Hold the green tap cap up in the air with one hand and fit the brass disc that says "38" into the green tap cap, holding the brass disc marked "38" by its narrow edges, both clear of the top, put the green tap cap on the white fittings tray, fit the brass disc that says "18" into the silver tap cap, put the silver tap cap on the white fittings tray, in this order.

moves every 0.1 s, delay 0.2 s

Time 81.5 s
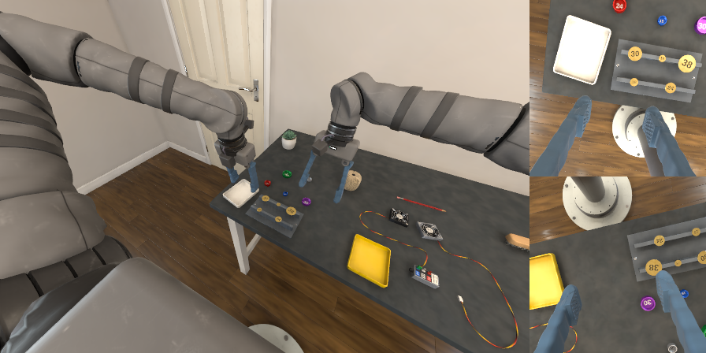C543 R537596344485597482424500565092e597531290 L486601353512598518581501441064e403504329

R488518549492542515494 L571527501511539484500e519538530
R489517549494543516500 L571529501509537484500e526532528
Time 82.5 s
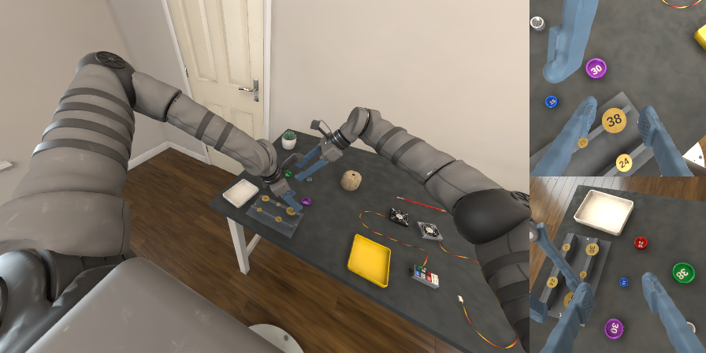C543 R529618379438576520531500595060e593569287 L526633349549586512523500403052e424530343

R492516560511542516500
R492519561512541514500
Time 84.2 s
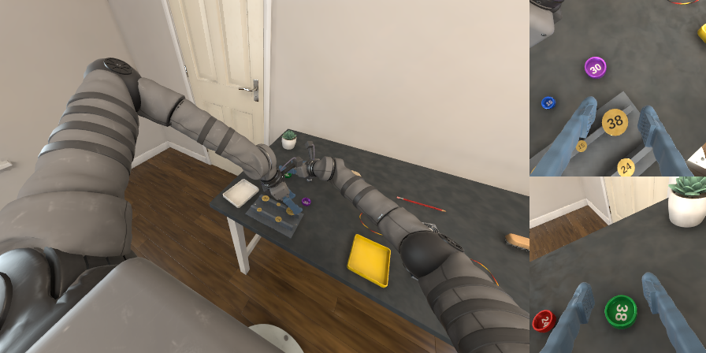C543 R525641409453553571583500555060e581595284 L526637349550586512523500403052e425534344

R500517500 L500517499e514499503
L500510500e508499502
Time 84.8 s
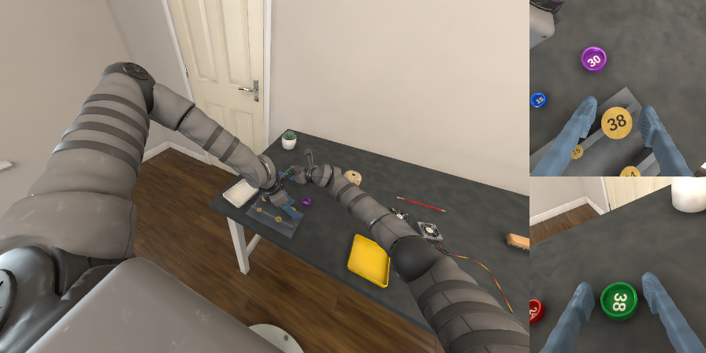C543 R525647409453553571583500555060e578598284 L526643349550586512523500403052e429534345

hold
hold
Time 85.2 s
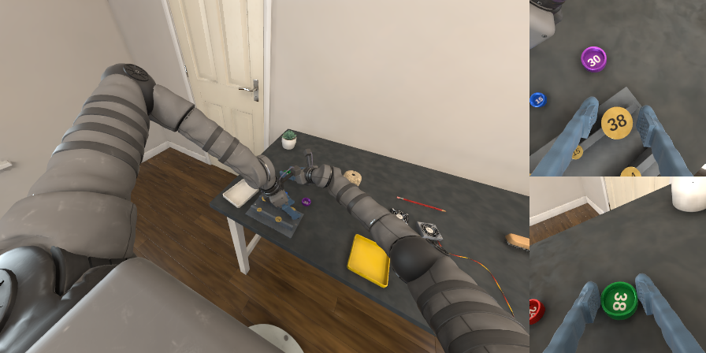C543 R525647409453553571583500555044e578598284 L526643349550586512523500403037e429534346

R500499500500500500493
L500500500500500500495
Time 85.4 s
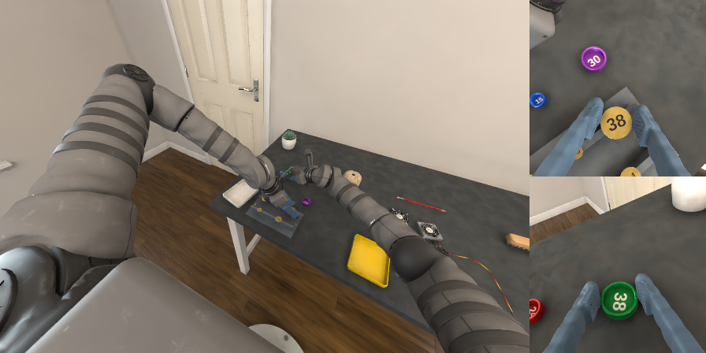C543 R524647409453553571583500555044e578598284 L526643349550586512523500403037e429535346

hold
hold
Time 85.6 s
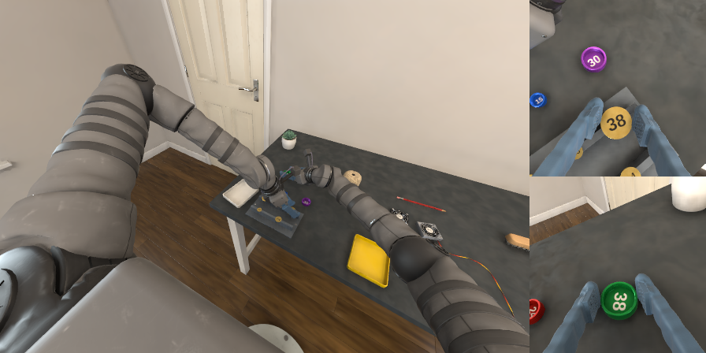C543 R524647409453553571583500555044e578598284 L526643349550586512523500403037e429535346

L500493500
R500499500 L500483500500499500500
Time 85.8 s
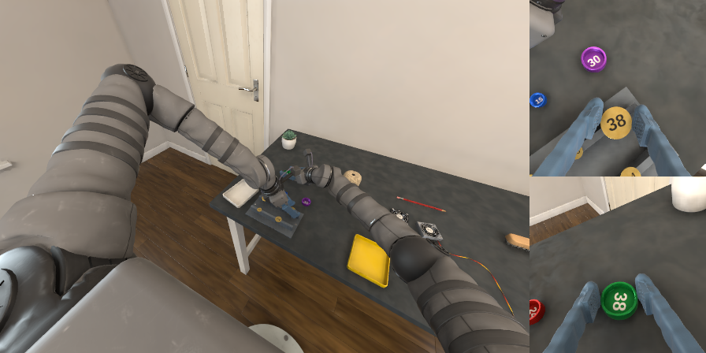C543 R524647409453553571583500555044e578598284 L526643349550586512523500403037e429535346

R500493500 L499466503500494500500
R500483499500499500500 L497453507500488501500
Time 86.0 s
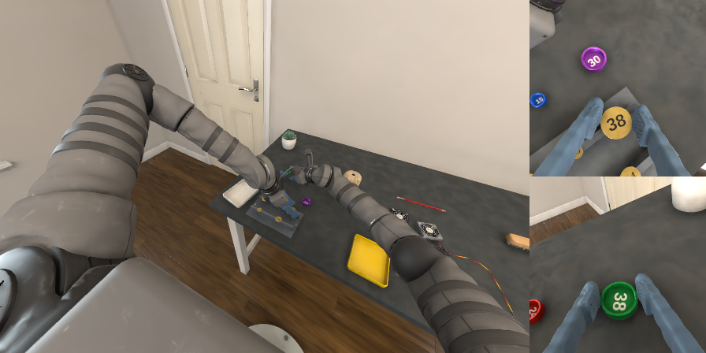C543 R524647409453553571583500555044e578598284 L526642349551585512524500403037e428533345

R497467495500494500500 L491444518500478501500
R493454489500487500500 L486443529500471501500
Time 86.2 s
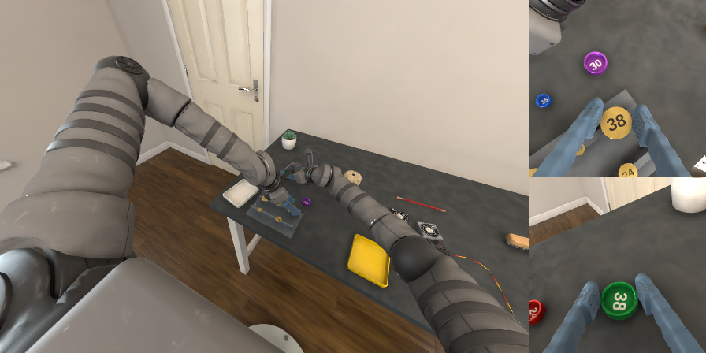C543 R525645409453553571583500555044e579597284 L526635350550585514528500404037e428528343

R484453475500476500500 L480446539500465500500
R475458461500468500500 L477451545500462500500e489472483
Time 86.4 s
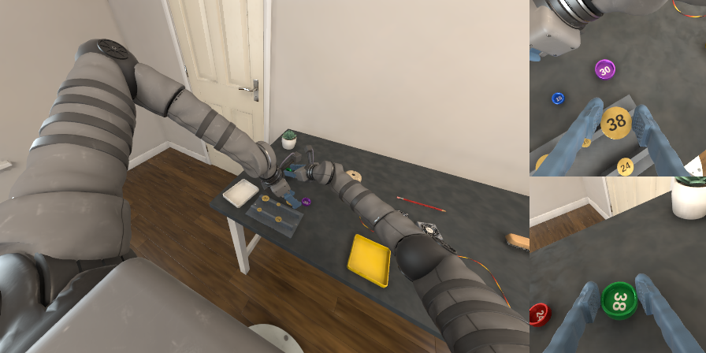C543 R524639408450553569581500559043e582594284 L524626354547586521541500409037e426521340

R468468449500462501500 L475453548500460500500e491479486
R465476443500460501500 L475456549501459501500e494485490
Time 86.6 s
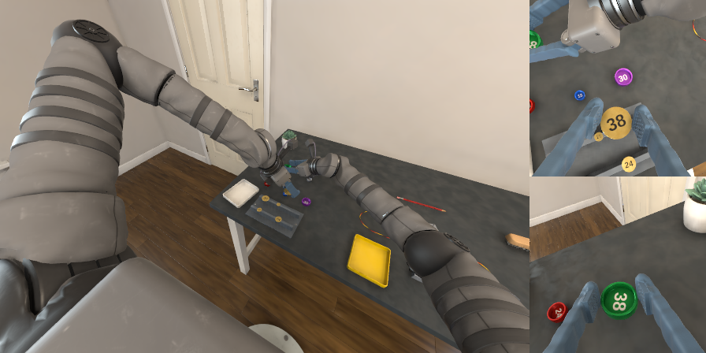C543 R520631402439554558569499573043e585591284 L520617362541586531562499421037e424516337

R466482445500463501500 L473464551501460501500e498491495
R470485450500469501500 L474477550501463501500e506494498
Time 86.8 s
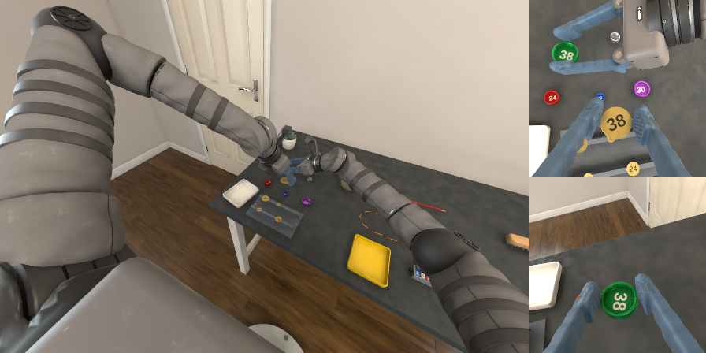C543 R516629395431554548557499582043e586590284 L517612368535586537573499432037e422514335

R476489462500477501500 L479502539500470500500
R483493472499485501500 L487526525500478500500
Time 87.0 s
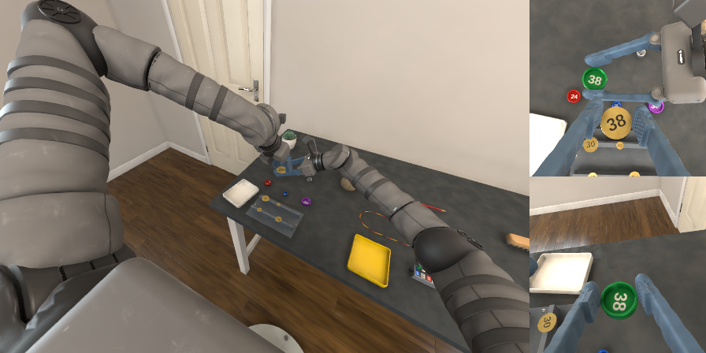C543 R511626387423554535542499591043e587589285 L513607375527586544586500448037e422513335

R490496483499491501500 L494539512
L497540505
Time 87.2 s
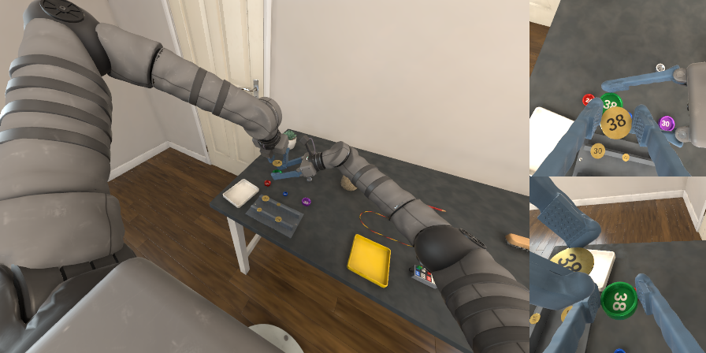C543 R506617386419553526530500595044e586580291 L509603385519586548593500464037e424506339

L499531502501498500500
L499522500
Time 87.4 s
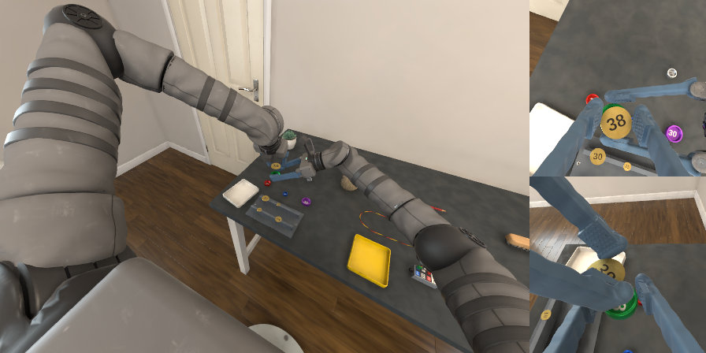C543 R507624380419553525529500596044e587588285 L510616382518586548594500465037e428516338

L500513500
hold
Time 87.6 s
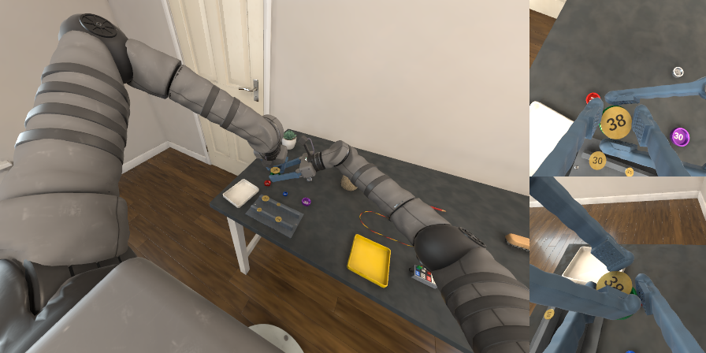C543 R507624380419553524529500596044e586588285 L510620382518586549594500466037e429518339

hold
hold
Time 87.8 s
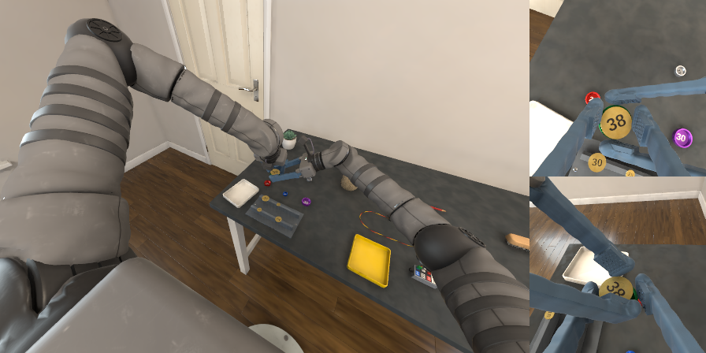C543 R507624380419553524529500596044e586588285 L510621382518586549594500466037e430518340

hold
L500502500
L500505501e500505503
L500506501e501506503
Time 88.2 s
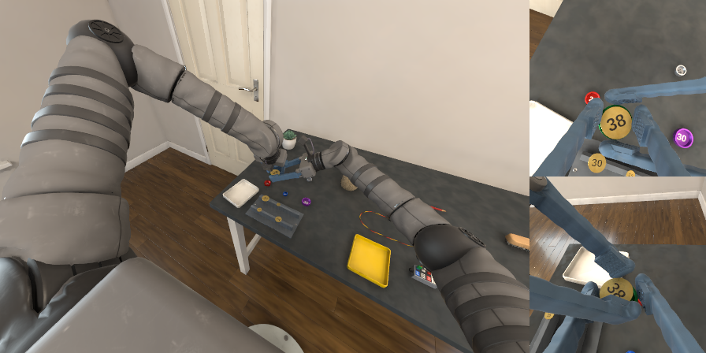C543 R507624380419553524529500596044e586588285 L510621382518586549594500466037e430519340

L500506501500499500510e501506503
L500504500500499500508
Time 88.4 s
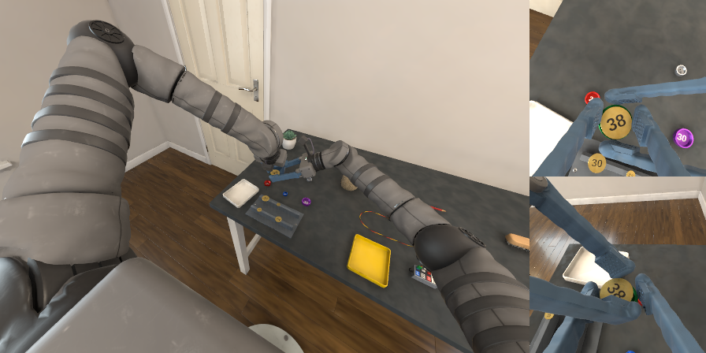C543 R507624380419553524529500596044e586588285 L510622382518586549594500466037e430519340

hold
hold
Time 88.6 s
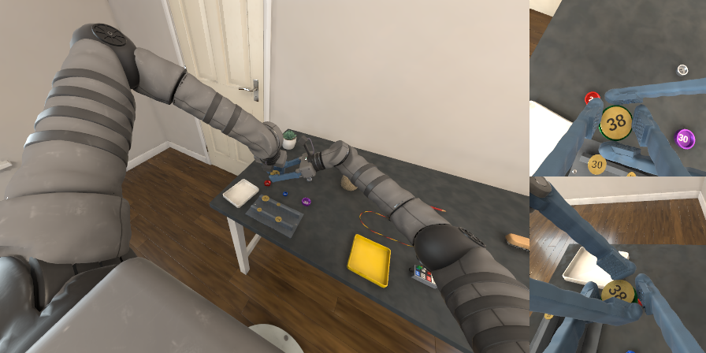C543 R507624380419553524529500596044e586588285 L510623382517586549594500466037e430520341

hold
hold
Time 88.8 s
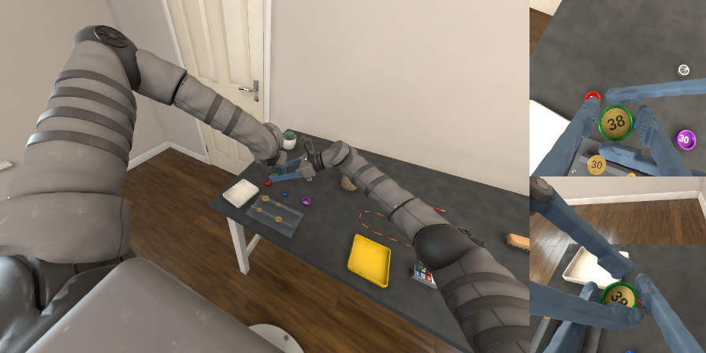C543 R507624380419553524529500596044e586588285 L510623382517586549594500467045e430520341

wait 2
L500493499
R499500500 L498485497
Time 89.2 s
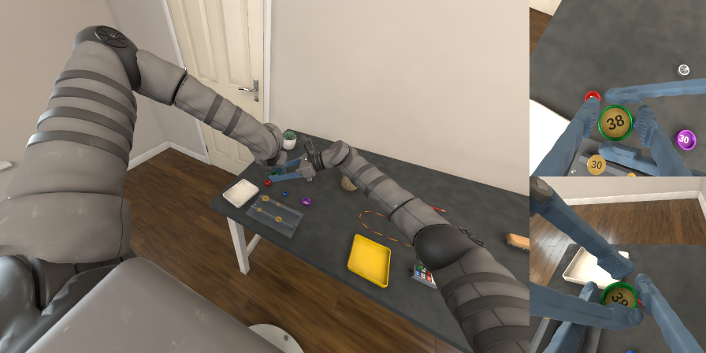C543 R507624380419553524529500596044e586588285 L510623382517586549594500467045e430520341

R492502499 L492471493
R482506498500501500500 L483461488
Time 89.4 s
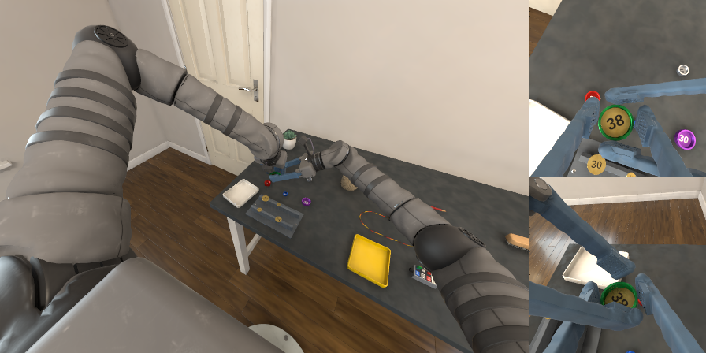C543 R507624380419553524529500596044e586588285 L510622382517586549594500467045e430519340

R464512497500507499500e492517496 L466458483499500500500e453480475
R448518496500515499500 L449461478497500501507e437487470
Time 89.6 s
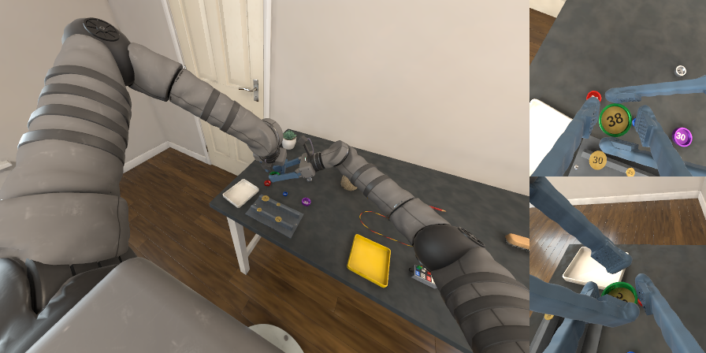C543 R505625380419553524529501596044e586588285 L508617380517585549594500467045e427516338

R437521495501522499500 L436469475494500502500e426497465
R433522495501525500500 L429473473492500503523e423504461
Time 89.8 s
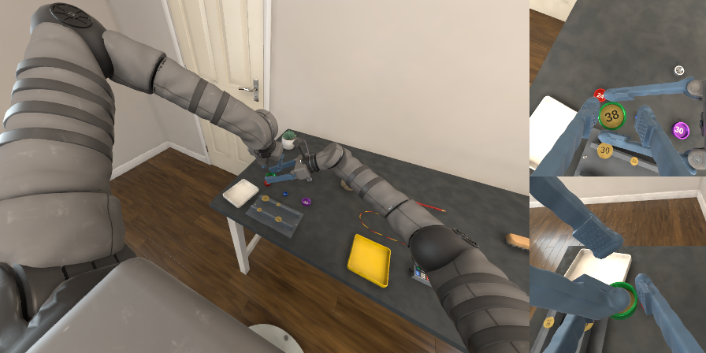C543 R499628379421554528534501594044e584591285 L501610377517586548594500467045e418513334

R440525494502523502500 L427477472489500504500e424512458
R450529494501518502500 L426478472488500505539e427519456
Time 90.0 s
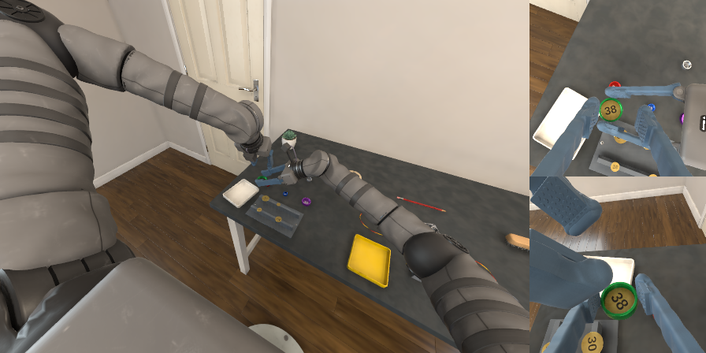C543 R487624383425555537544500590044e582587289 L489598378516587546595500468045e405506331

R467533496501512502500 L426479472486500506500e432527456
R482533498 L427479471486500506519
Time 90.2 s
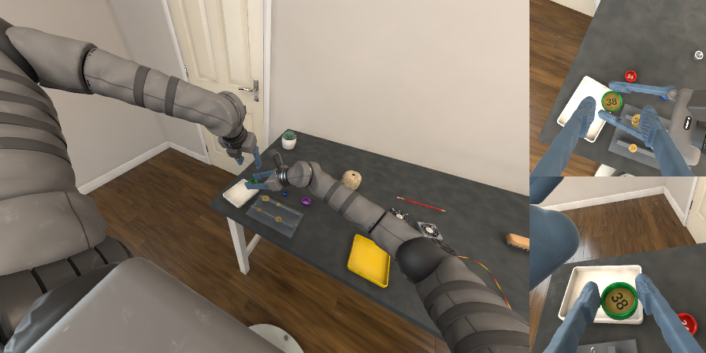C543 R480636378430554547555500583044e579599283 L479602370515590541594500467079e394516321

R492528499 L428479471486500506500
R498520500 L432480472487500505500
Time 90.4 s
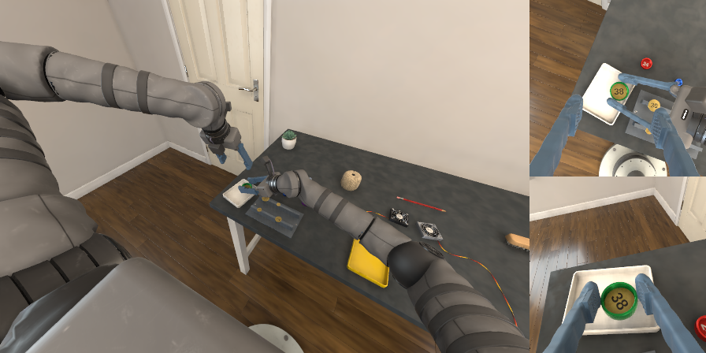C543 R476641377432553550559500581044e576602282 L468598366512593535594500467098e383521314

R499512500 L439482476489500504500e462552472
R500506500 L449486480491501504500e472558482
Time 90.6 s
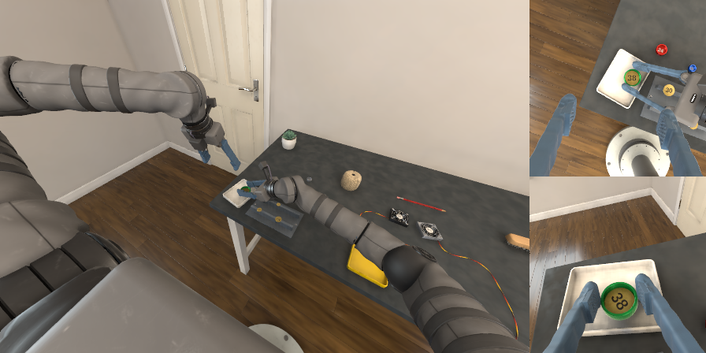C543 R476645377432553551560500580043e575604281 L457595361510595528594499467098e375528308

L462490485493501503500e483547490
L474493490e491529494
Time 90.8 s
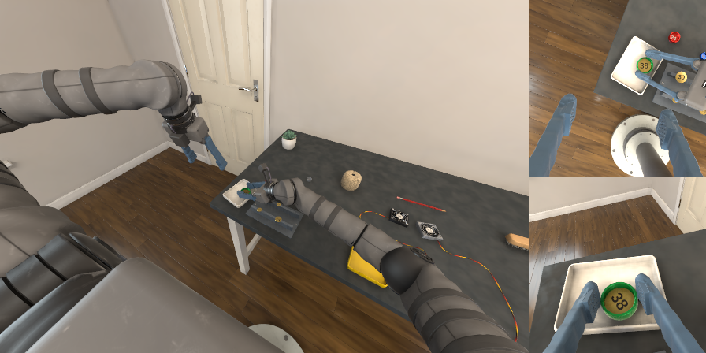C543 R476646377432553551560500580043e574604281 L447592357509597523594499467098e369538304

L484496494497500503500e496511496
hold
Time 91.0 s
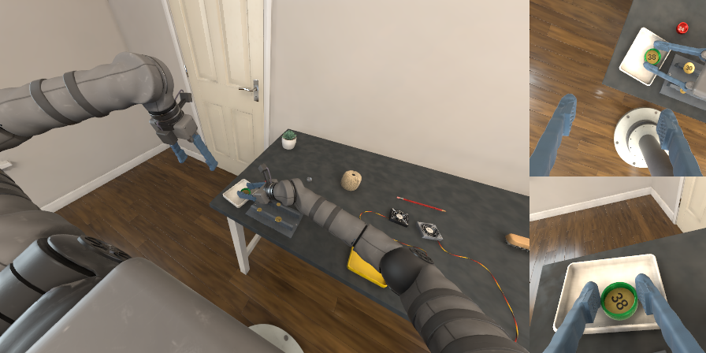C543 R474638381431553550559500581043e574597286 L443583360509597521594498467098e367538305

hold
hold
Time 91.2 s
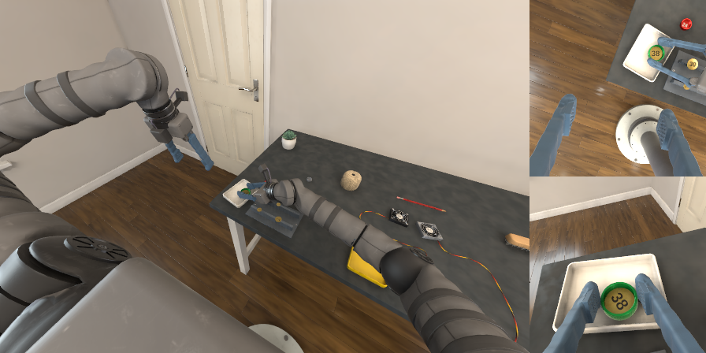C543 R476646377432553551560500580043e574604281 L443590355508598520594499466098e367546302

hold
hold
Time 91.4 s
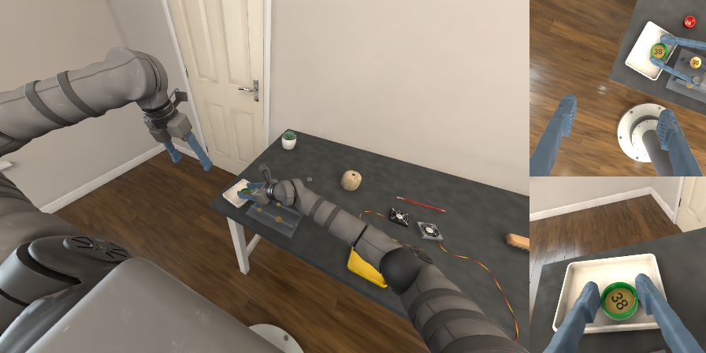C543 R476646377432553551560500580043e574604281 L442590355507598520594500466098e367546302

R500500500500500500510
hold
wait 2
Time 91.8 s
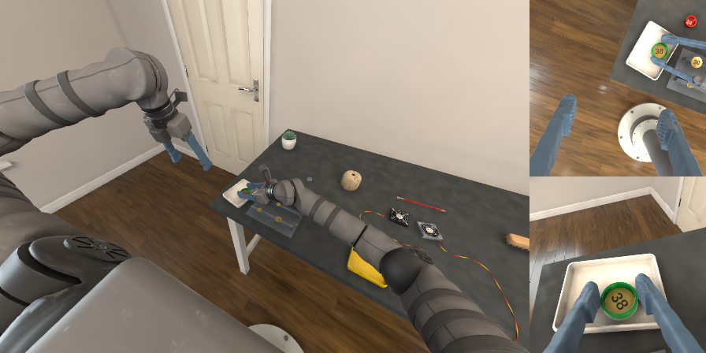C543 R476646377432553551560500580043e574604281 L442590355507598519594500466098e367546302

hold
hold
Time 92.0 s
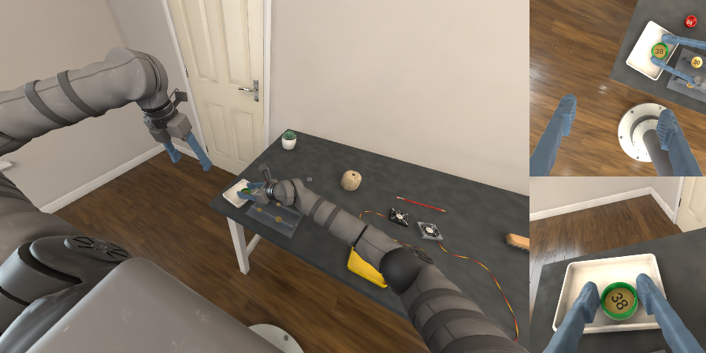C543 R476646377432553551560500580054e574604281 L442590355507598519594500466098e367546302

R500499500
R500492500
R501482499500500500494
R505466492
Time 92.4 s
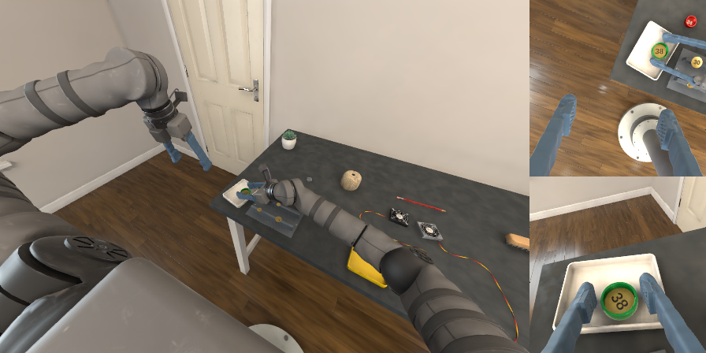C543 R476646377432553551560500580054e574604281 L442590355507598519594500466098e367546302

R511455482499500499480
R522461463
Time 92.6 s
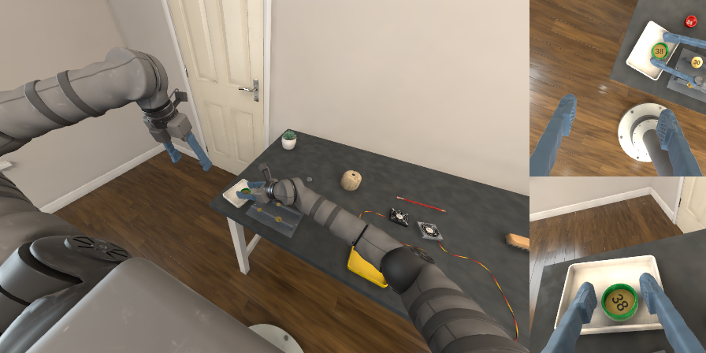C543 R476642377432553551560500580054e576603282 L442590355507598519594500466098e367546302

R532476448498500498485
R536491441
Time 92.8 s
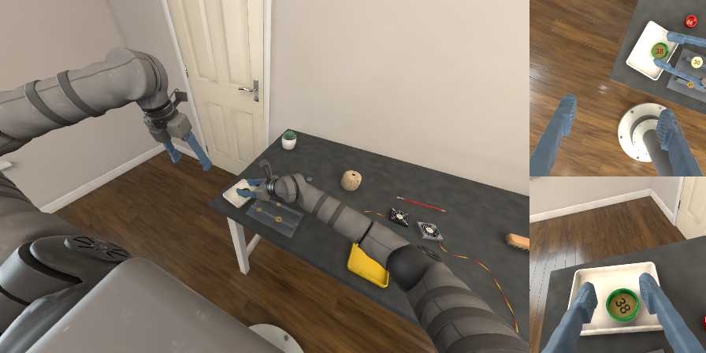C543 R477627377432554550559500581034e582592287 L441583359507598519595500468098e366538305

R534499444
R526502455499499499500
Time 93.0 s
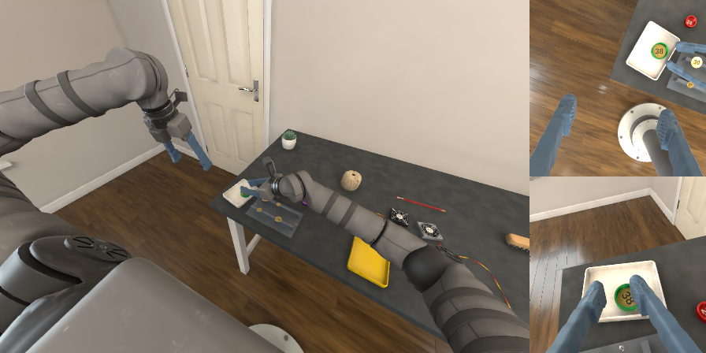C543 R481625371433554550559500581030e591593283 L441583359507598519595500468098e366538305

R518503468
R510502481
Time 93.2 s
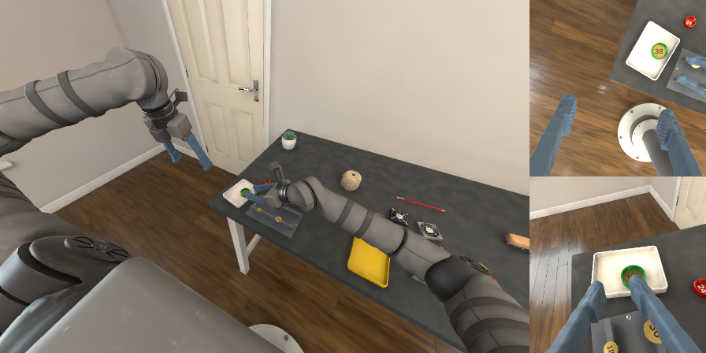C543 R489632357434555551560500580030e598602272 L442590355507598519594500466098e367546302

hold
R502501496
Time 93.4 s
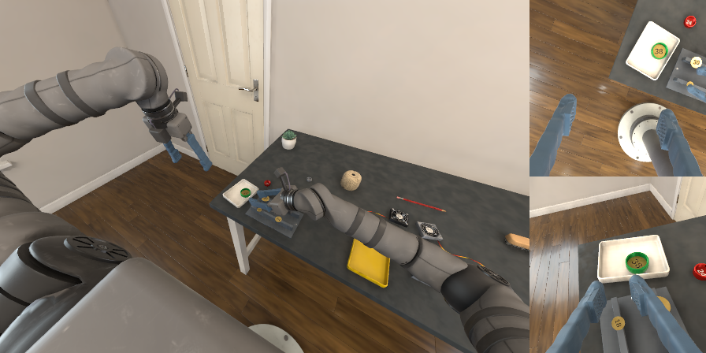C543 R490633353434555550560499580030e601602270 L442590355507598519594500466098e367546303

hold
hold
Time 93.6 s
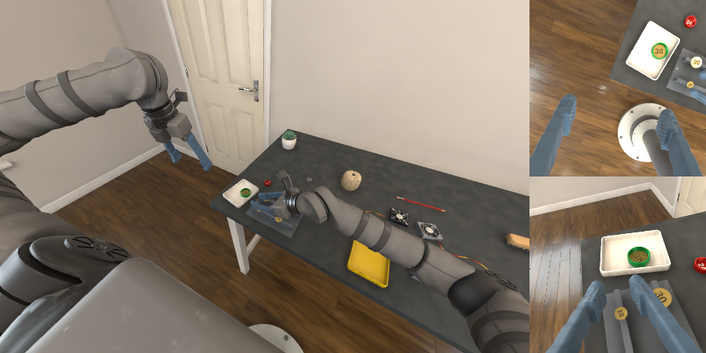C543 R491633352434556550560499580030e601602270 L442590355507598519594500466098e367546302

hold
R500507500
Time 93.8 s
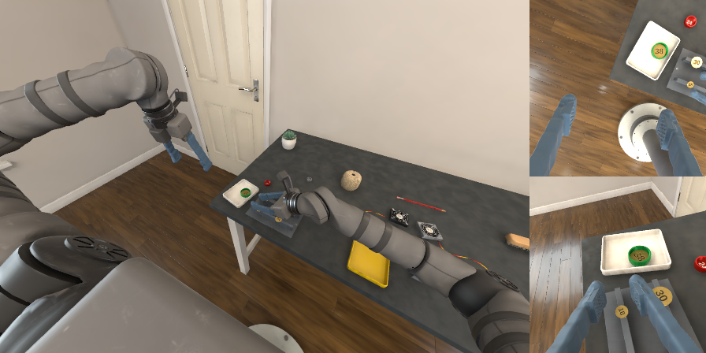C543 R491633352434556550560500580030e602602269 L442590355507598519594500466098e367546302

R500515499
R500523499
R500525499
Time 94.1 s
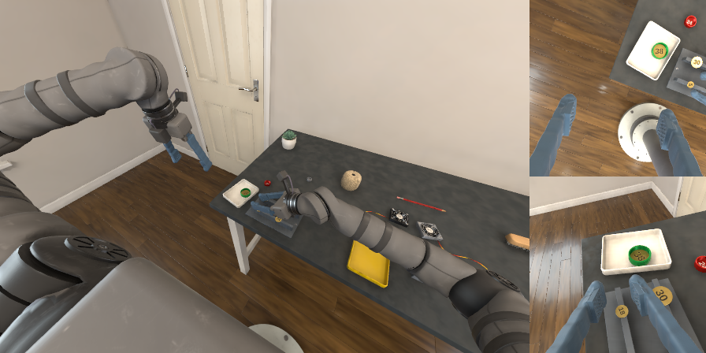C543 R491634352434556550560500580030e601603269 L442590355507598519594500466098e367546302

R500522500
R500517500
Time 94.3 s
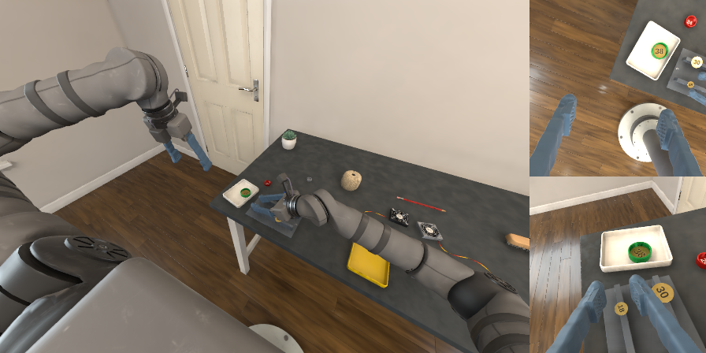C543 R491638351433556550560500580030e601605268 L442590355507598519594500466098e367546302

hold
hold
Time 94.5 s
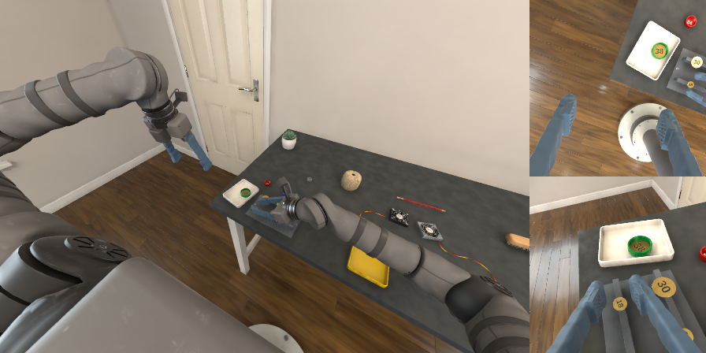C543 R491641352433556550560500580030e600606267 L442590355507598519594500466098e367546302

hold
R500501500500500500485
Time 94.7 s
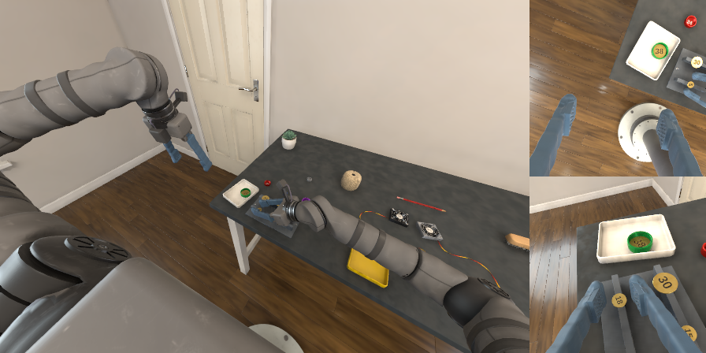C543 R491642351433556550560500580030e600607267 L442590355507598519594500466098e367546302

hold
hold
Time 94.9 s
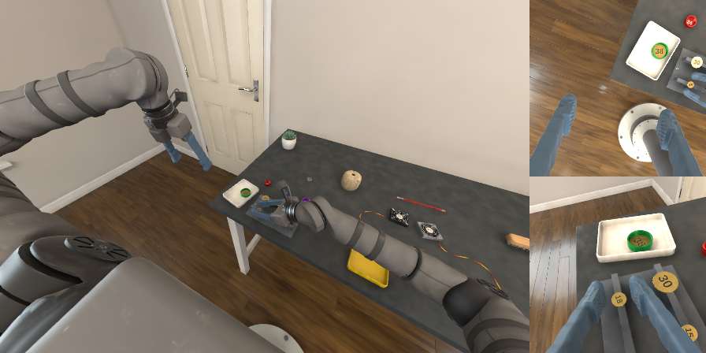C543 R491642351433556550560500580030e600607267 L442590355507598519594500466098e367546302

hold
hold
hold
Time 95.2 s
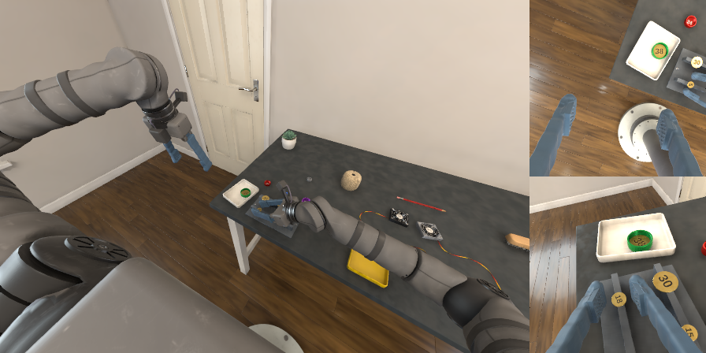C543 R491643351433556550560500580017e600607267 L442590355507598519594500466098e367546302

hold
hold
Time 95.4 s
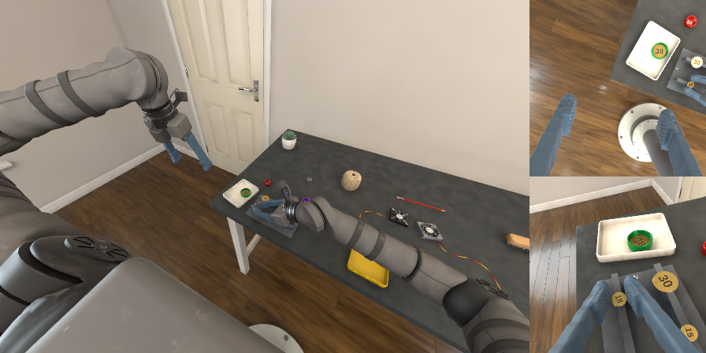C543 R491643351433556550560500580017e600607267 L442590355507598519594500466098e367546302

R502493501
R506486503
R521484513500501500500
R539487523499503500500
